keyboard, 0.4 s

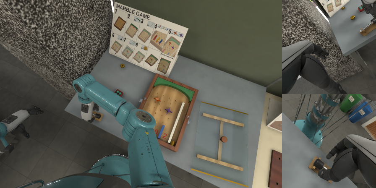R -227 747 209, 7 98 19, -35 21 -91, 20, tips 15 22 124, 15 72 125, 6 43 74. L -478 681 146, 0 100 0, -23 0 -97, 96, tips 15 12 123, 21 -106 124, 4 -106 125. Base. Camera 808, 1 92 40, 100 -1 0

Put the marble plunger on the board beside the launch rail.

R> f27 s1 z2
